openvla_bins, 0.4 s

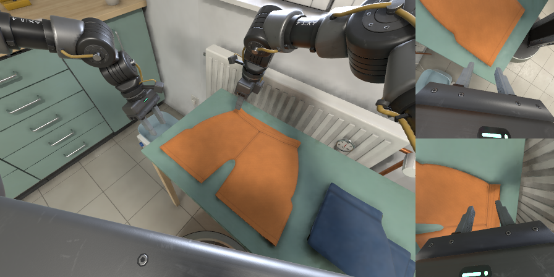R 129 -139 675, -9 51 85, 53 -70 48, 47. L -172 -42 611, 32 70 64, -37 71 -60, 47. Base. Camera 562, 0 -59 -81

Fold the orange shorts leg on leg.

124 127 149 127 150 164 103 139 140 139 129 158 153 97 128 128 128
